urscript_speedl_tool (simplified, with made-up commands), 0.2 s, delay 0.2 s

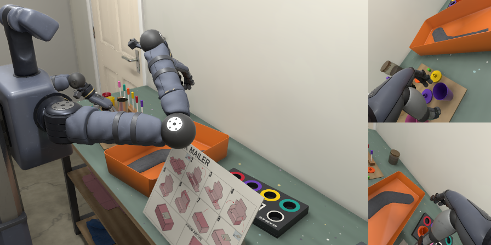R -49 510 1276, 0 100 0, 62 0 79, 96, tips 15 -12 123, 21 106 124, 4 106 125, -13 107 122, -28 104 102. L -368 795 1625, 0 100 0, -100 0 -3, 57, tips 15 -11 124, 24 -83 125, 6 -83 126, -10 -40 66, -21 -39 59. Base. Camera 1783, -1 44 90, 100 2 0

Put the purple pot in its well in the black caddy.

right: speedl(in_tool([0.000, 0.000, 0.000, 0.00, 0.00, 0.00]), a=5)
right: rq_move(0)
right: set_thumb([0.000, 0.000, 0.000])
right: set_index([0.000, 0.000, 0.000])
right: set_middle([0.000, 0.000, 0.000])
right: set_ring([0.000, 0.000, 0.000])
right: set_little([0.000, 0.000, 0.000])
left: speedl(in_tool([0.057, -0.035, 0.017, 0.00, 0.00, 0.26]), a=5)
left: rq_move(103)
left: set_thumb([0.000, 0.000, 0.000])
left: set_index([0.000, 0.000, 0.000])
left: set_middle([0.000, 0.000, 0.000])
left: set_ring([0.000, 0.000, 0.000])
left: set_little([0.000, 0.000, 0.000])
set_base([0.000, 0.000, 0.00])
